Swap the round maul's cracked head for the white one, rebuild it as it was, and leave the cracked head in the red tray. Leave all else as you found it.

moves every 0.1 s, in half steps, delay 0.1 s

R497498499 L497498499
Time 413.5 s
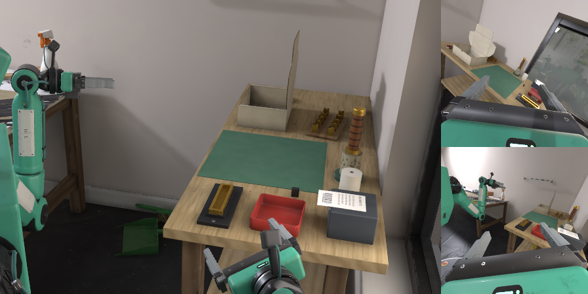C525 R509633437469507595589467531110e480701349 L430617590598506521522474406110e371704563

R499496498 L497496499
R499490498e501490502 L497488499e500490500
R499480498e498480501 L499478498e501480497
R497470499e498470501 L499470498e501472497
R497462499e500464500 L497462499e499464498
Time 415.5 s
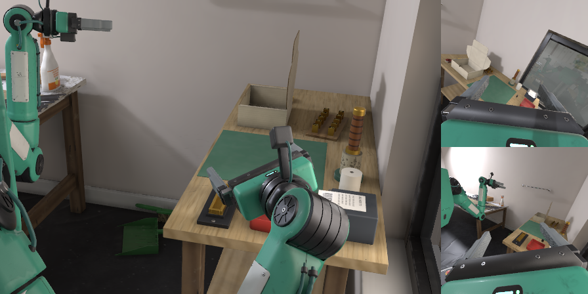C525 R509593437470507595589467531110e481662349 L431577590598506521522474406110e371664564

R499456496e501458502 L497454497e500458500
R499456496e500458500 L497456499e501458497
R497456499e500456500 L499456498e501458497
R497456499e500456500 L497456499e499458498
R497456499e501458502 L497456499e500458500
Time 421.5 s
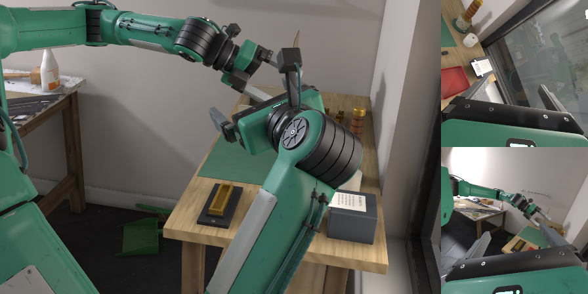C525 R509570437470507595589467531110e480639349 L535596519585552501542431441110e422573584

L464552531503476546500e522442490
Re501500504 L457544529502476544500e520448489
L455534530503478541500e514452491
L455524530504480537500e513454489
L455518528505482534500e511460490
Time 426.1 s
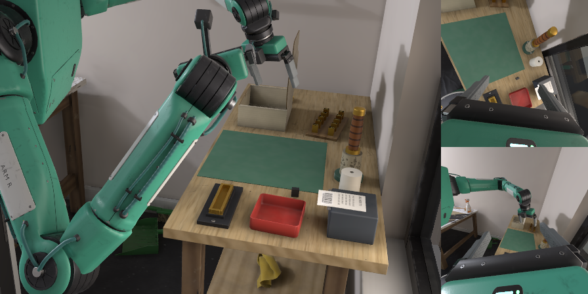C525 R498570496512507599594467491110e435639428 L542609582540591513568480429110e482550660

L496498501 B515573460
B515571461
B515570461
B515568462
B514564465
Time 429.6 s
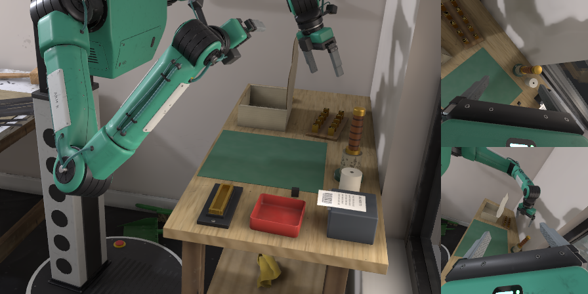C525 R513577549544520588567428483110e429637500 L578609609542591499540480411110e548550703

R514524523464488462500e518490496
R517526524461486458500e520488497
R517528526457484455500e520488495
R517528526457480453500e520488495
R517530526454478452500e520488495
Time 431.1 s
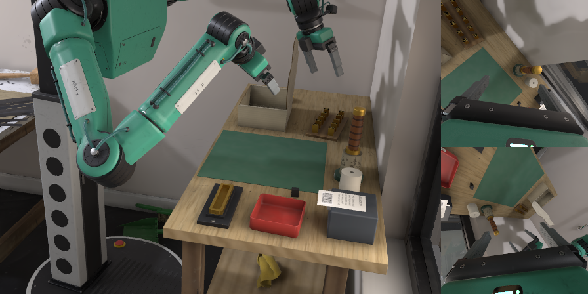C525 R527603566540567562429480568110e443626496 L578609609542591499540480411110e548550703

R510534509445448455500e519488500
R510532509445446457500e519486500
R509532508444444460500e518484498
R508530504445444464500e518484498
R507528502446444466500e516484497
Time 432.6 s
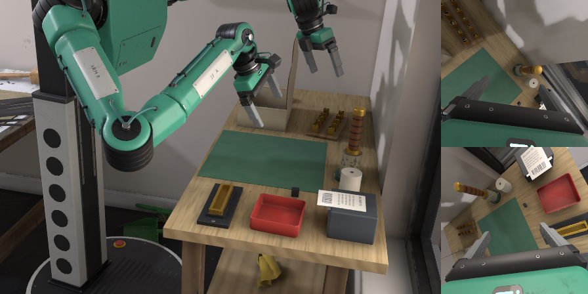C525 R534624566546587514463533413110e454615494 L578609609542591499540480411110e548550703

R501508496468466492500e508490497
R501508496470468493500e506492500
R501506496473472494500e506492498
R501504496478476497500
R501504496482480498500e504494499
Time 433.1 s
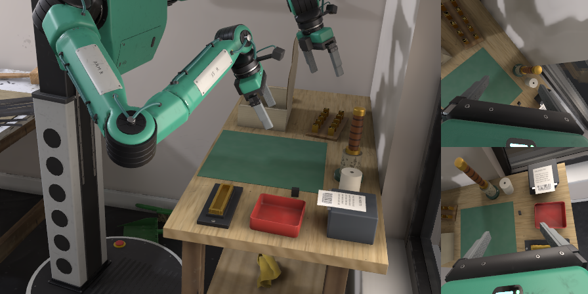C525 R535626565549587504491510401110e456612493 L578609609542591499540480411110e548550703

R501504497484482497500
R499502498487486498500
R497500499491492499500e503500501
R497498499496496499500
R498498501
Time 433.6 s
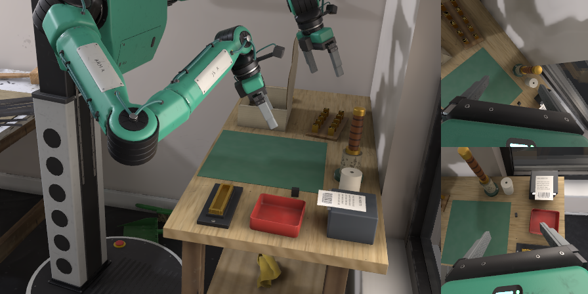C525 R535627564550587501502500400110e456611493 L578609609542591499540480411110e548550703

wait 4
R496496501
hold
R496498501
hold
hold
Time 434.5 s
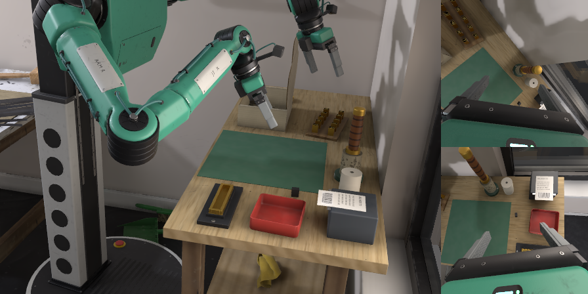C525 R535627564550587501502500400110e456611493 L578609609542591499540480411110e548550703

L506504494500500506493
L518510485500500513479
L531520475500502519500
L544526468500502525484
L549528464501502529500
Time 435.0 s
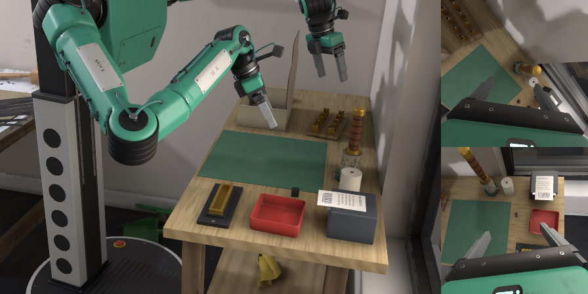C525 R535627564550587501502500400110e456611493 L585614604529596499542486410073e550553697

L551528464502502531487
L549528464502502531500
L545524466501500527494
L533518474500500519500
L521512482500500513500
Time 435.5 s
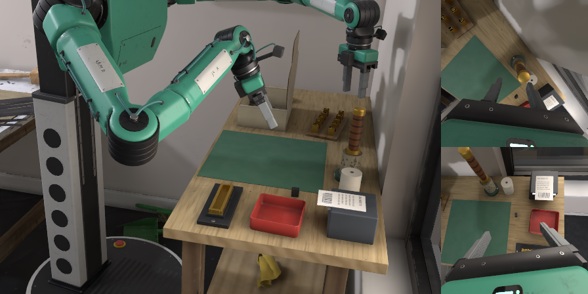C525 R535627564550587501502500400110e456611493 L597621595503600500543499410054e551561678

L511504494500500506500
hold
hold
hold
L498498501
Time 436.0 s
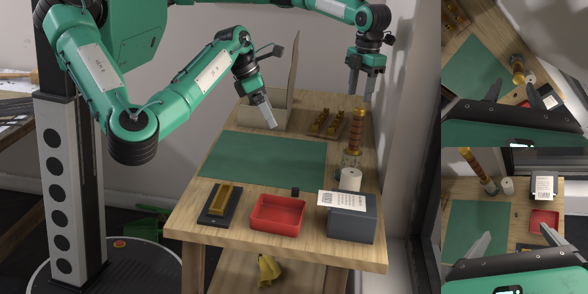C525 R535627564550587501502500400110e456611493 L599622594500600500543500410054e551562675

hold
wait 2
L497510499e499504490
L501524496e499512484
L501534491e502518482
L501538489e499522479
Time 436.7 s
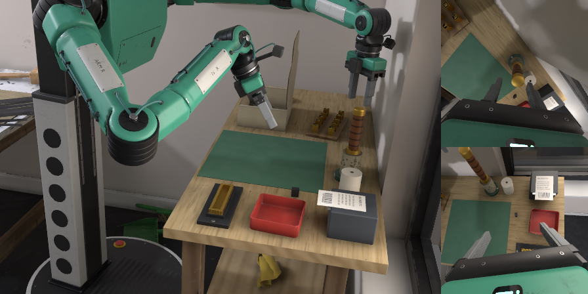C525 R535627564550587501502500400110e456611493 L599626593500600500543500410054e551564674

L501534491
L501528496
L499514498
hold
hold
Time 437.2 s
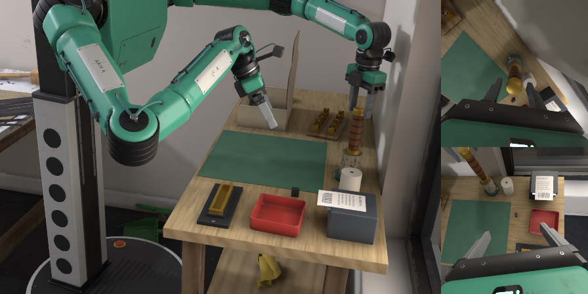C525 R535627564550587501502500400110e456611493 L600633592500600500543500410054e551567671

L496496501497500499470
hold
hold
hold
hold
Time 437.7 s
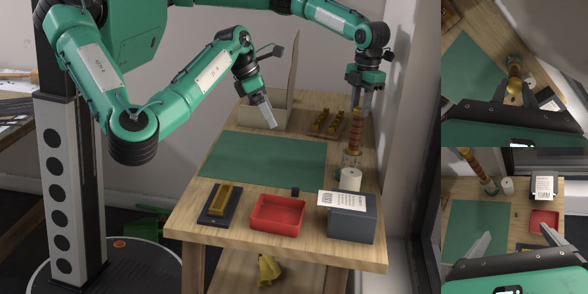C525 R535627564550587501502500400110e456611493 L600632592500600499543499410033e551567672

hold
L498498501500486500500
L498498501500464500500
L499498503502432499500
L499498503502402499500e499498490
L499498503502388499500
L498498501500386500500e500494487
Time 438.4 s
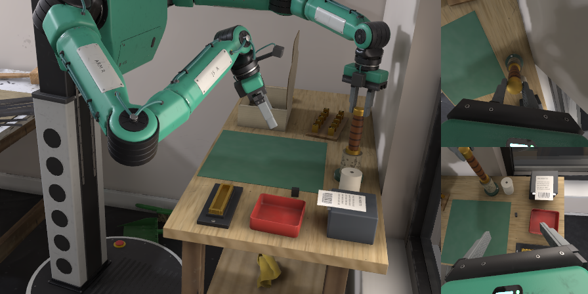C525 R535627564550587501502500400110e456611493 L600632592501600500585499447033e551567672

L498498501500386500500
L498498501501384502500
L497498503501386502500
L496498501500386500500e501498491
L496498501500386500500
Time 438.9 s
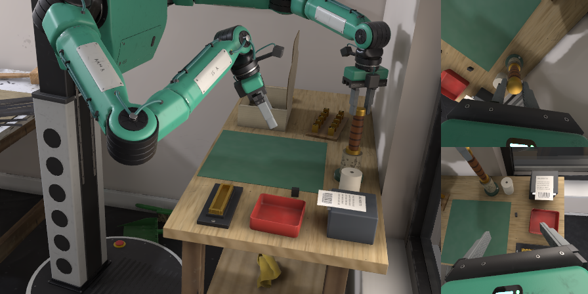C525 R535627564550587501502500400110e456611493 L600632592501600500589499546033e551566672

L498498501501384502500
L499498503501386502500e500500487
L496498501500386500500
L496498501500386500500
Re500502500 L496498501500386500500e499498490
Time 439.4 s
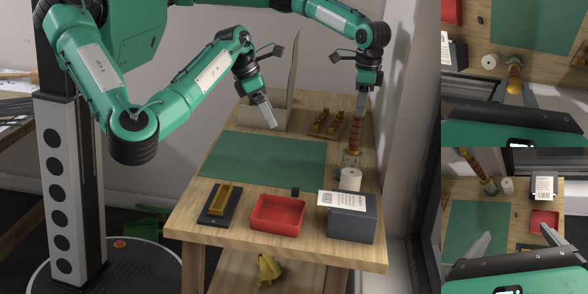C525 R535627564550587501502500400110e456611493 L600632592500600500504500600033e551565671

L499498503501386502500
L498498501501386502500
Re501502502 L498498501503386501500e499500490
L496498501502386499500
L497498503502384499500e499494490
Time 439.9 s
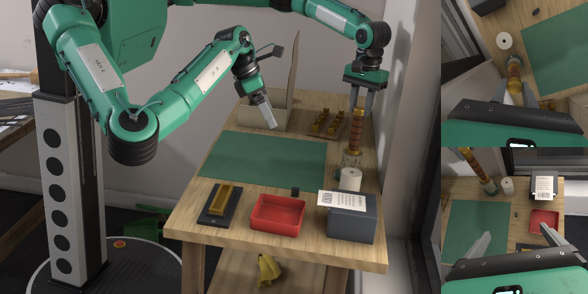C525 R535627564550587501502500400110e456611493 L600632591500600500416500554033e551564671

L497498503501390502507
L498498501501416502500
L498498501501450502510
L496498501500490500500
L496498501500526500500
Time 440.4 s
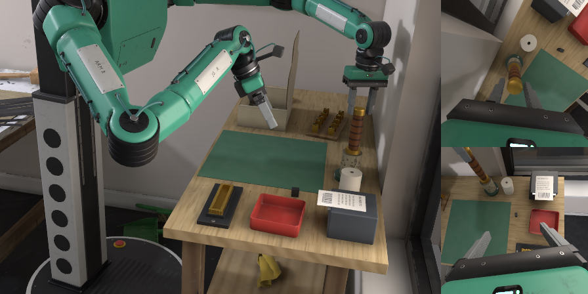C525 R535627564550587501502500400110e456612493 L600632591499600500401499484043e551563671

L497498503500566500500e498504494
L499498503500598500500
L498498501498612501500e499504490
L498498501498614501500
L498496501497614499500
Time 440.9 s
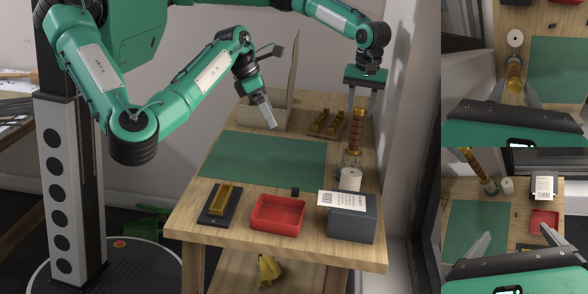C525 R535627564550587501502500400110e456611493 L600632592499600500411499546043e551564671

L496498501500614500500e500510494
L497498503500616500500
L498498501500616500500e499504492
L498500501498614501500
L498498501498614501500
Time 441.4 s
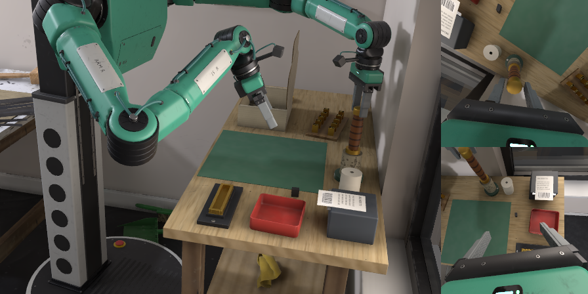C525 R535627564550587501502500400110e456611493 L600632592500600501506499600043e551565671

L499498503500614500500e500504494
L499498503499614498500
L498496501499614498500
L496498501500614500500e499506492
L496498501500614500500
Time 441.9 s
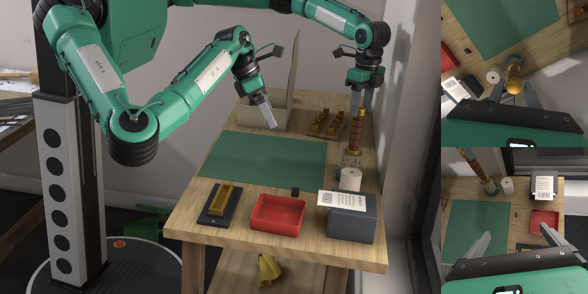C525 R535627564550587501502500400110e456612493 L600632592501600500590499545043e551566671

L498496501498614501500e500500494
L498498501498614501500
L498496501499614498500
L499500503499614498500e499506496
L499498503500608500500
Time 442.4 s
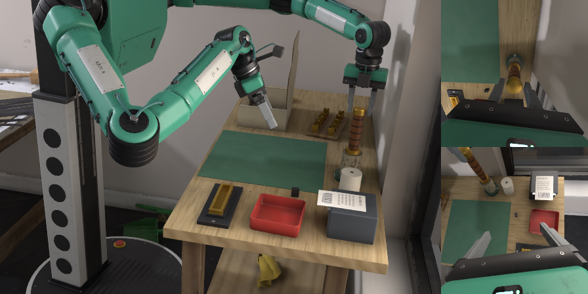C525 R535627564550587501502500400110e456612493 L600632591501600500583499444043e551567672

L496498501500582500500
L496498501500554500500
L499498503500526500500
hold
hold
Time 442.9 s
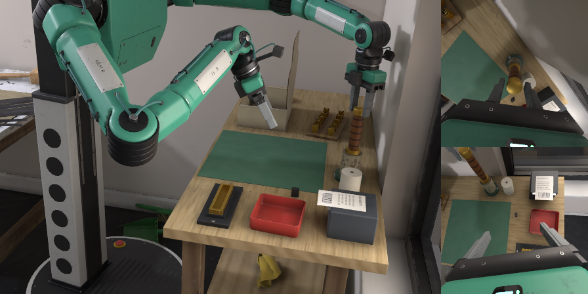C525 R535627564550587501502500400110e456611493 L600632592500600500542500409043e551567672

L498498501500500500481
hold
hold
hold
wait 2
L496498501500484500500
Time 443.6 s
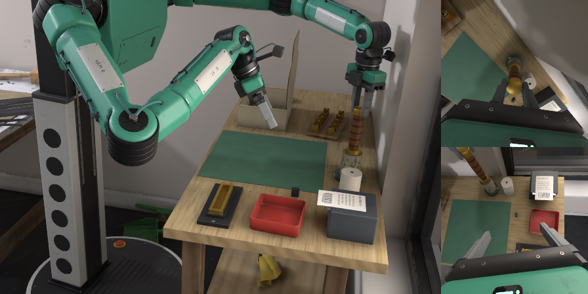C525 R535627564550587501502500400110e456611493 L600632592500600500542500409033e551567672

L496498501500464500500e499496492
L498498501500430500500
L498498501500402500500
L498498501500390500500e499500492
L498498501500388500500
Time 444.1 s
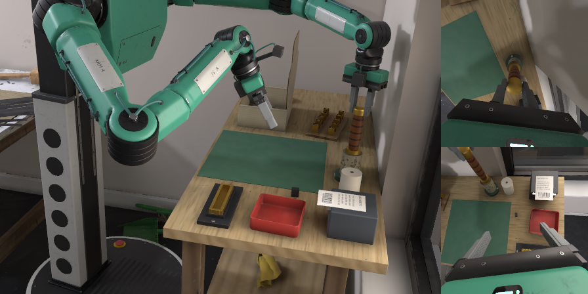C525 R535627564550587501502500400110e456611493 L600632592500600500585500447033e551567672

L498498501502386499500
L498498501502384499500e499498490
L498498501500384500500
L496498501500386500500
L496498501502386499500e499498492
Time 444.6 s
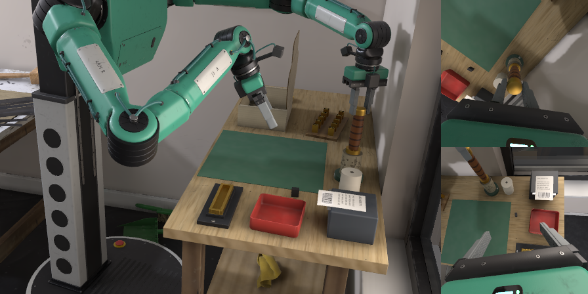C525 R535627564550587501502500400110e456612493 L600632592500600500589500546033e551566671

L499498503502386499500
L499498503500386500500
Re500500500 L499498503500384500500e499500492
L499498503502384499500
L498498501502386499500
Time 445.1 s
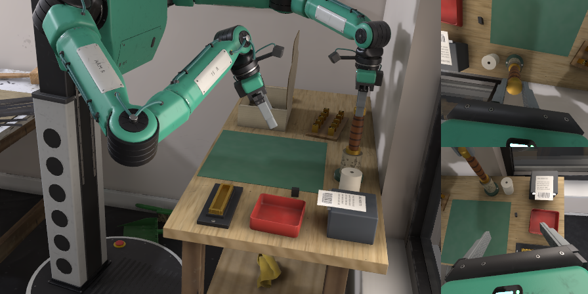C525 R535627564550587501502500400110e456611493 L600632592500600500504500600033e551565671

L496498501502386499500e501500489
L497498503501386502500
Re502498499 L497498503501386502500e499496490
L497498503503386501500
L496498501503386501500
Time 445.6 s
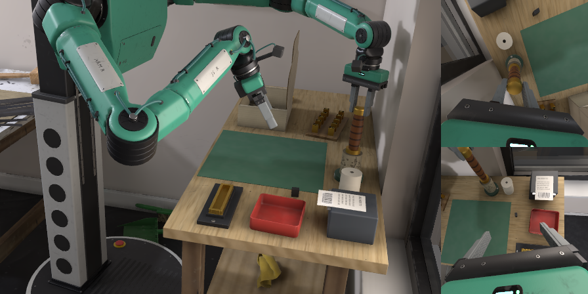C525 R535627564550587501502500400110e456611493 L600632591500600499416500554033e551564671

L496498501503390501507e498498488
L497498503501416502500
L497498503501450502510
L499498503500490500500
L498496501500526500500
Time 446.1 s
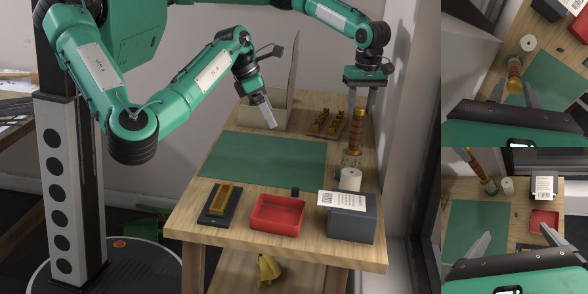C525 R535627564550587501502500400110e456611493 L600632592499600500401499484043e551563671

L498498501500566500500
Re503500501 L498498501500598500500e499504490
L496498501498612501500
L496496501498614501500
L496498501500614500500e497508492
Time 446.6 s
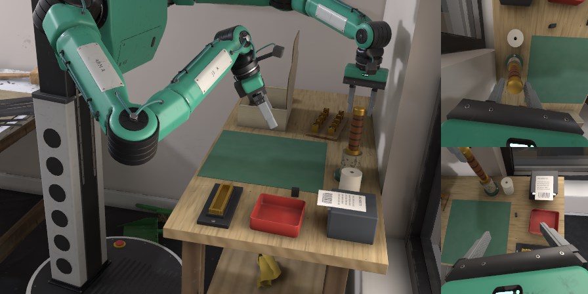C525 R535627564550587501502500400110e456611493 L600632592499600500417499555043e551565671

L499498503499614498500
L498498501498616501500e500506494
L499498503500614500500
L498498501500614500500e499506490
L498498501500614500500
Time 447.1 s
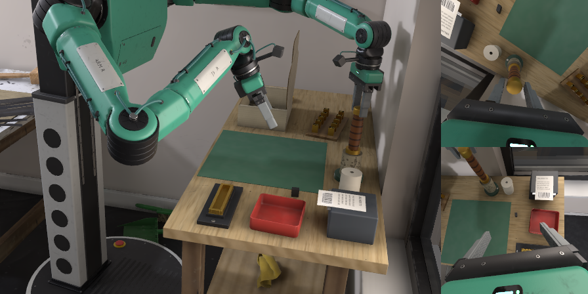C525 R535627564550587501502500400110e456611493 L600632592500600501506499600043e551565671

L498498501498614501500e501504491
L496498501498614501500
L497498503499614498500
L499498503499614498500e500506494
L498498501500614500500
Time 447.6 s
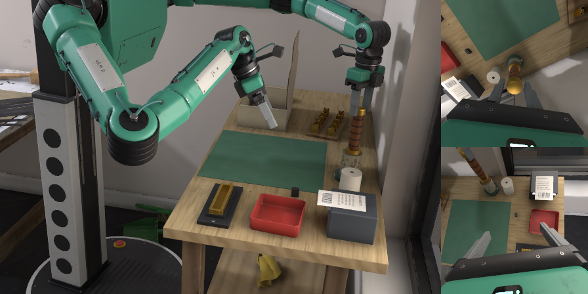C525 R535627564550587501502500400110e456611493 L600632592501600500589499545043e551566672

L498498501500614500500
L498500501500614500500e499502492
L499498503498614501500
L498496501498614501500
L496498501500610500500e498504494
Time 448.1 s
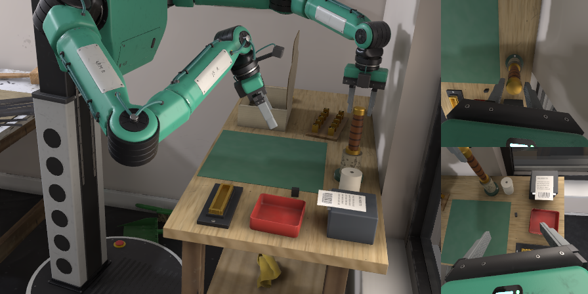C525 R535627564550587501502500400110e457611493 L600632592500600500583500445043e551567672

L496498501499584498500
L498496501499552498500
L499498503500526500500
hold
hold
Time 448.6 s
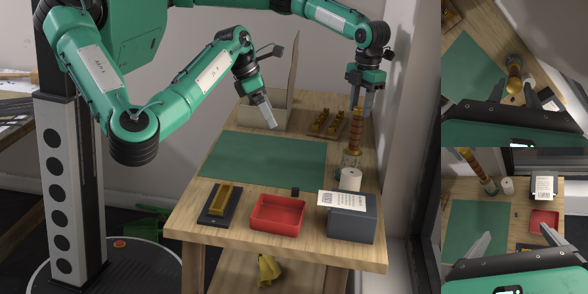C525 R535627564550587501502500400110e457611493 L600632592500600500542500409043e551567672

L498498501500498500481
hold
hold
hold
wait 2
L496498501500484500500
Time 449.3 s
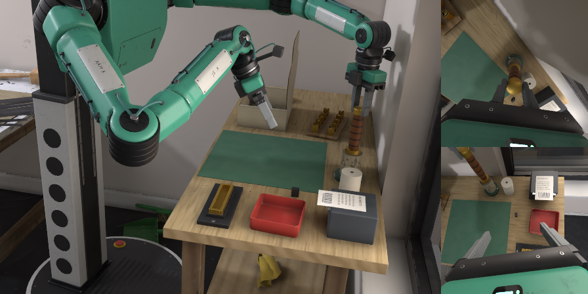C525 R535627564550587501502500400110e457612493 L600632592500600500542500409033e551567672

L496498501500464500500
L496498501500432500500
L498498501500404500500e499498492
L498498501500388500500
L498498501500386500500
